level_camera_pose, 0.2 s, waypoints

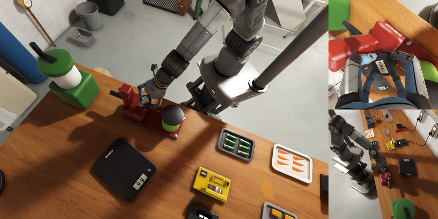R -46 582 314, -43 90 -7, 75 31 -59, 44, tips 0 -28 123, 29 0 123, 0 29 123, -28 0 123. Camera 721, 5 90 42, 100 -5 0
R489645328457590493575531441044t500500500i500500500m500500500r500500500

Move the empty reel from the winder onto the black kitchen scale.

R488645316458590489580530448029t500510496i484500494m500483494r515500494
